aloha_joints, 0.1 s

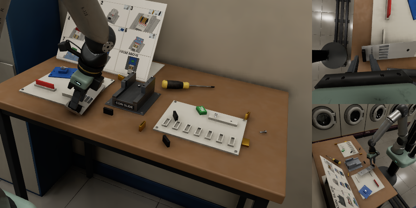R joints 9 22 7 121 29 42 57, 461 62 53, -1 37 -93, 99 14 4, 32. Torso joints 478. Camera -150 -404 513, 80 29 -52, 38 -92 7
[0.159, 0.390, 0.128, 2.112, 0.503, 0.736, 0.992, 0.29, 0.478]

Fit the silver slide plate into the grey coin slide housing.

[0.153, 0.422, 0.137, 2.123, 0.520, 0.690, 0.977, 0.29, 0.478]
